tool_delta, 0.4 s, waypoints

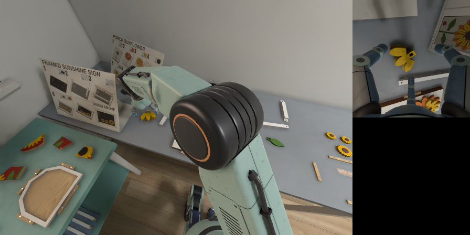R -169 511 406, -4 96 26, 79 -13 60, 109, tips 0 -63 147, 54 31 147, -54 31 147. Base. Camera 574, 0 83 56, 100 0 0

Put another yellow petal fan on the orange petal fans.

R494500532501500499501t500499500i500500500m500500500 B500500500
